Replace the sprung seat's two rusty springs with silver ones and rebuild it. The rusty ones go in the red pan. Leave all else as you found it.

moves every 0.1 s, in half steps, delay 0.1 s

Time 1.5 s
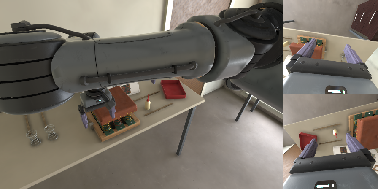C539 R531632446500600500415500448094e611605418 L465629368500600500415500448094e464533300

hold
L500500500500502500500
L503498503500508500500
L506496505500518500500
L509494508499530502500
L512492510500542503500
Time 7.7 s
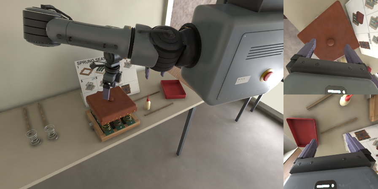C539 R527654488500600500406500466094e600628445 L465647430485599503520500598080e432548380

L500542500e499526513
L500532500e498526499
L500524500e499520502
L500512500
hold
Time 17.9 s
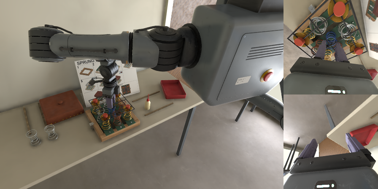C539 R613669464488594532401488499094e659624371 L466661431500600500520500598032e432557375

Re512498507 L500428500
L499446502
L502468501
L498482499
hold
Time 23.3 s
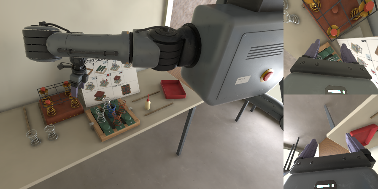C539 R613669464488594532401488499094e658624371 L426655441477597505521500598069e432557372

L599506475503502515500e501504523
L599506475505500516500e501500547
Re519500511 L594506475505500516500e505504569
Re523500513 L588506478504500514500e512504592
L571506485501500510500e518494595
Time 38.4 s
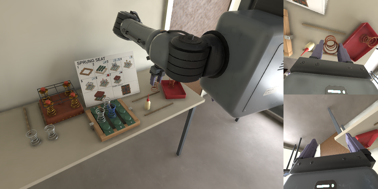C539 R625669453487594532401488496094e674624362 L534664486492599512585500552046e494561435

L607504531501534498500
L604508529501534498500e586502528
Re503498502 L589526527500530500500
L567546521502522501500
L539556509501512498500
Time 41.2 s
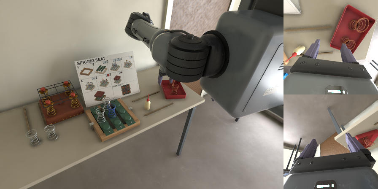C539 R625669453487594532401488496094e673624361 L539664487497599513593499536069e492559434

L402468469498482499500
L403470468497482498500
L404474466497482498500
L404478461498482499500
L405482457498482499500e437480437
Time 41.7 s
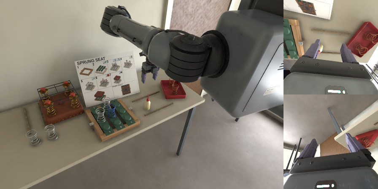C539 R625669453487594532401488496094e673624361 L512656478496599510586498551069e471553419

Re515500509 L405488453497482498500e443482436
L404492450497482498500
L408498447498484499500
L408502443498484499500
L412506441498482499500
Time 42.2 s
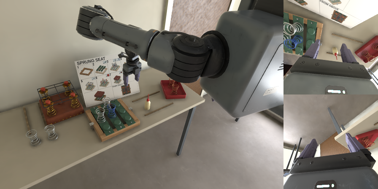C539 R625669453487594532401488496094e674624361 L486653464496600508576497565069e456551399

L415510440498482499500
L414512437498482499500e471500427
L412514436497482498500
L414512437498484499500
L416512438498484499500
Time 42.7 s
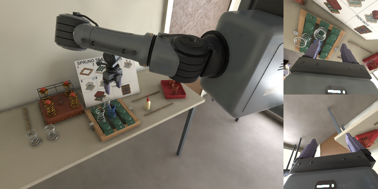C539 R625669453487594532401488496094e674624361 L462656447497600506564498577069e448552378

L416512438498482499500
L416512438498482499500
L414514437498482499500
L414514437498482499500
L414512437498484499500
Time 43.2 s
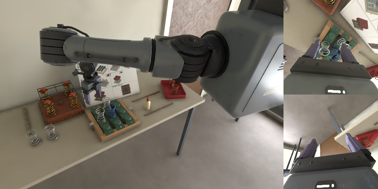C539 R625669453487594532401488496094e674624361 L438660429498600504550498587069e446555361

L415512435498484499500
L415512435498482499500
L416512438498482499500
L415512440498482499500
L416512438498482499500
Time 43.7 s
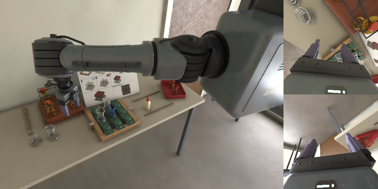C539 R625669453487594532401488496094e674624361 L414663411499600502535499594069e446558354

L418512439498484499500
L423510445498484499500
L443508459498488499500
L464506474497494501500
L482504487499496502500
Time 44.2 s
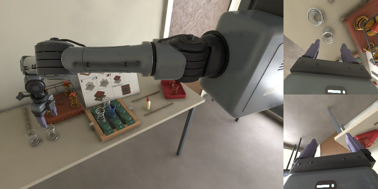C539 R625669453487594532401488496094e674624361 L395666397501600500521499598069e446561357

hold
L500500500500500500500
hold
L500502500
L504510498
L507522500
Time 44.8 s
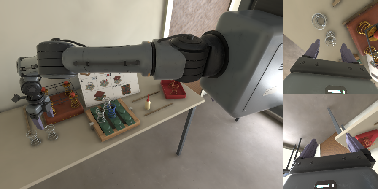C539 R625669453487594532401488496094e674624361 L393666396500600500520500598069e446561357

L509538501
L509548501
L505546499
L503538499
L500528500
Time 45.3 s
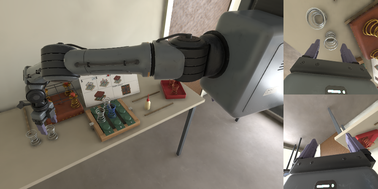C539 R625669453487594532401488496094e674624361 L395677396500600500520500598069e446566361

L500520500
L500510500
hold
hold
L500500500500500500460
L500500500500500500460
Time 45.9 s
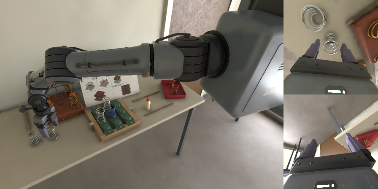C539 R625669453487594532401488496094e674624361 L395681396500600500520500598069e447568362

L500500500500500500460
hold
hold
L500500500500500500460
L500500500500500500460
L500500500500500500490
L500500500500500500490
L500500500500500500490
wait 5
L500484500
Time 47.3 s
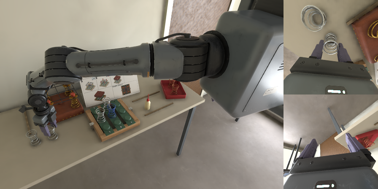C539 R625669453487594532401488496094e674624361 L395681396500600500521500598046e447568362

L503464502
L524448507
L550438514
L573440518
L585444521
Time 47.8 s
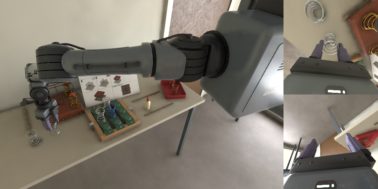C539 R625669453487594532401488496094e674624361 L403669398500600500520500598046e446560349

L591446524
L591446524
L591448524
L592450525
L594454526
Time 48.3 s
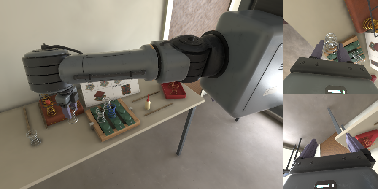C539 R625669453487594532401488496094e674624361 L428654404499600500521500598046e448558339

L597460525
L599470526
L600480527
L603500527e491494539
Re504500505 L600520524e491494550
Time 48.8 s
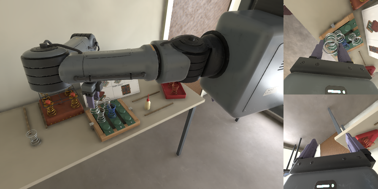C539 R625669454487594532401488496094e672624360 L455645412499600500521500598046e447556344

L586544523
L574568521
L548582513
L525586505
L508572502
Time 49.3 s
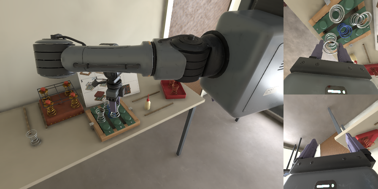C539 R625669453487594532401488496094e674624362 L475662417500600500521500598046e446560359

L500552500
L498534499
L500522500
L500512500
hold
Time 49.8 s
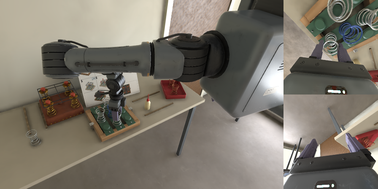C539 R625669453487594532401488496094e674624361 L475673417500600500521500598047e446564362

hold
L497504501500500500523
hold
hold
hold
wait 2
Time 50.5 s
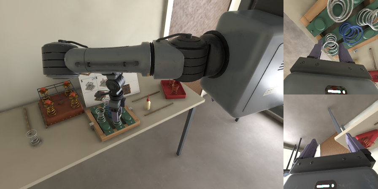C539 R625669453487594532401488496094e674624361 L475674417500600500520500598068e446564362

hold
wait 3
L500484500e498486499
L498466499e499484490
L481450496e499482471
L461442488499500502500
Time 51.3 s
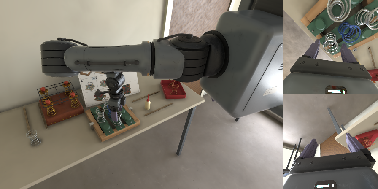C539 R625669454487594532401488496094e673624361 L475668417500600500521500598069e446561359

L429460479501500503500
L407488472501500503500
L400502468500500504500
L397504469501500505500
L397504469501500505500
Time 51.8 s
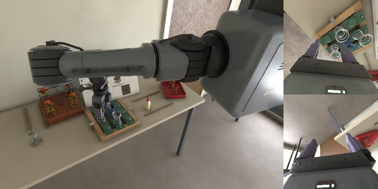C539 R625669453487594532401488496094e672624361 L452662410497600501521500598069e447559344

L396504468501500505500
L397504469501500505500
L397504469501500505500
L396504471501500505500
L397504469500500504500
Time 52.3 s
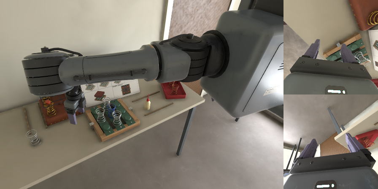C539 R625669453487594532401488496094e672624361 L423663401493600502521499598069e448559339

L399504470500500504500
L398504472501500505500
L397506469501500505500
L397506469501500505500e493500535
L401506471501500505500
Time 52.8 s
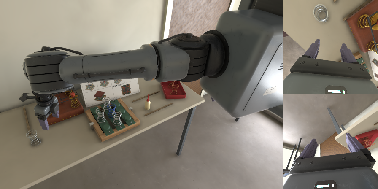C539 R625669453487594532401488496094e673624361 L395665392489599503521500598069e447560345

L408502475501500505500
L432504478500500504500
L457502486
L480502495
L494502499
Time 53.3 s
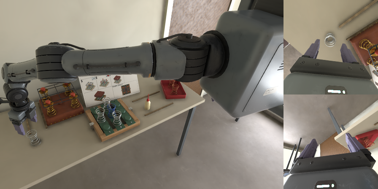C539 R625669453487594532401488496094e674624361 L376665387486599503521499598069e446563356

hold
hold
L504510500
L507524500
L509540501
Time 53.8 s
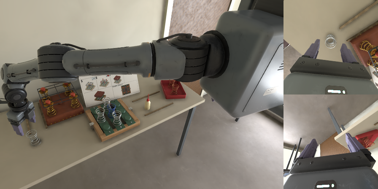C539 R625669453487594532401488496094e674624361 L376667387486599503521500598069e446564357

L508548502
L506546501
L503538499
L500528500
L500520500
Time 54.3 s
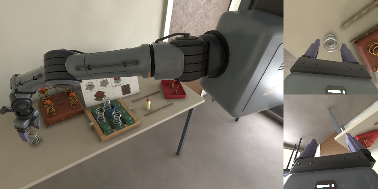C539 R625669453487594532401488496094e674624361 L377679387486599503521500598069e447570361

L500510500
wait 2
L500500500500500500460
L500500500500500500460
L500500500500500500460
hold
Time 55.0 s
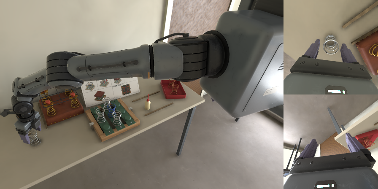C539 R625669453487594532401488496094e674624361 L377681387486599503521500598069e447571361

hold
L500500500500500500460
L500500500500500500490
L500500500500500500490
L500500500500500500490
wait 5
L500484500
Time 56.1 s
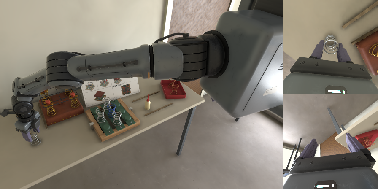C539 R625669453487594532401488496094e674624361 L377681387486599503521500598046e447571361

L503468502
L521454512
L547446523
L568450534500500500500
L580456541
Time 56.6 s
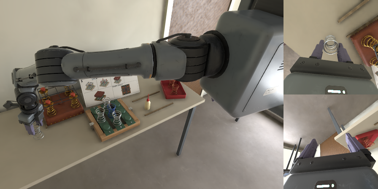C539 R625669453487594532401488496094e673624361 L387669392485599503521500598046e447562349

L587460545
L587460545
L586460544
L586460544
L587460545
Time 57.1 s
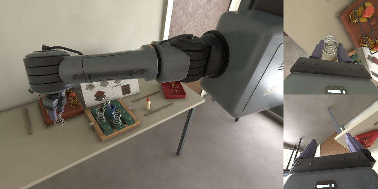C539 R625669453487594532401488496094e674624361 L411657404485599503521500598046e448559341

L587460545
L586460544
L586460544e493490524
Re507498504 L587464545e494486534
L589468546e493486543
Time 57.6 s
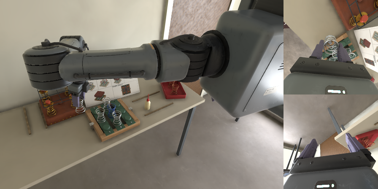C539 R625669453487594532401488496094e673624361 L435646416485599503521500598046e447556345

L592480548
L591492547
L591506547
L595518547e502490583
L593522546e507486590
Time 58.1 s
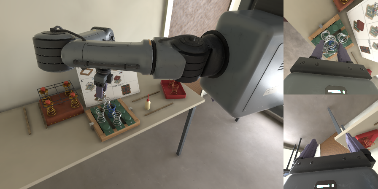C539 R625669453487594532401488496094e673624361 L461645430485599503521500598046e446554364

L587526545e512494593
Re514500508 L579544540e517510589
L565562532
L537578520
L510582506
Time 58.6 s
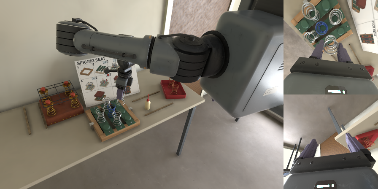C539 R625669454487594532401488496094e674624361 L480660439486599503521500598046e450558386

L498568499
L498550499
L499534502
L500522500
L498510499
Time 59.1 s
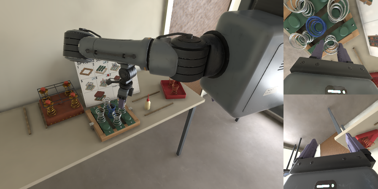C539 R625669453487594532401488496094e674624361 L480673439486599503521500598046e452565388

hold
hold
L500506500500500500523
hold
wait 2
L500500500
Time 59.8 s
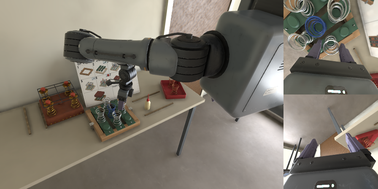C539 R625669453487594532401488496094e674624361 L480674439486599503521500598069e452565388

hold
hold
hold
L500484500
L497466501500500500471
L485448502
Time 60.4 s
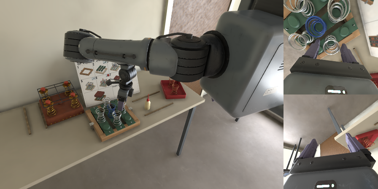C539 R625669453487594532401488496094e674624361 L480671439486599503521500598069e451563387

L467438501
L438450503499500497500
L411470505499500495500
L400480508498502492500
L400484508
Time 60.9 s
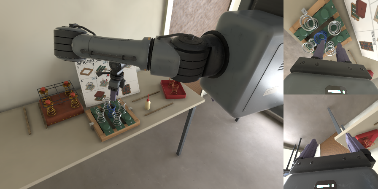C539 R625669453487594532401488496094e674624361 L463659440489599503521500598040e448558376

L398484507499502495500
L398484507499502495500
L398486507499500495500e501488505
L400486508499500495500
L399484509499502495500
